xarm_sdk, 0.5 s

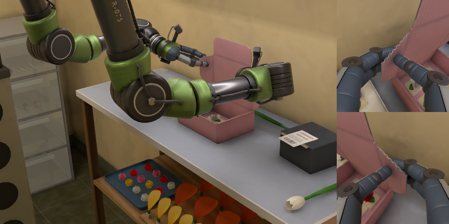R 619 -108 164, 74 57 -37, 61 -79 0, 3, tips 0 -10 144, 12 6 146, -12 15 146. L 621 130 164, 72 -58 -38, -62 -78 0, 1, tips 0 9 143, 12 -5 145, -12 -12 145. Base. Camera -326 -1044 651, 52 76 -40, 81 -58 -4
right.set_servo_cartesian([619.0, -107.8, 164.3, 179.3, -68.0, 38.3])
right.set_gripper_position(23)
right.move_thumb(0.0, -10.2, 144.2)
right.move_index(11.5, 5.9, 145.6)
right.move_middle(-11.5, 14.5, 145.7)
left.set_servo_cartesian([621.0, 130.1, 163.5, 179.4, -67.9, -38.1])
left.set_gripper_position(5)
left.move_thumb(0.0, 9.3, 143.2)
left.move_index(11.5, -4.8, 145.0)
left.move_middle(-11.5, -12.4, 144.9)
base.move(0.0, 0.0, 0.0)

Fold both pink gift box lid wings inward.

right.set_servo_cartesian([610.2, -102.7, 164.3, 179.7, -68.3, 21.1])
right.set_gripper_position(0)
right.move_thumb(0.0, 3.0, 137.9)
right.move_index(11.5, -5.8, 140.4)
right.move_middle(-11.5, 4.6, 142.5)
left.set_servo_cartesian([611.7, 125.2, 163.4, 180.5, -67.9, -22.4])
left.set_gripper_position(0)
left.move_thumb(0.0, -1.7, 139.2)
left.move_index(11.5, 6.3, 140.1)
left.move_middle(-11.5, -4.4, 142.9)
base.move(0.1, 0.0, 0.0)
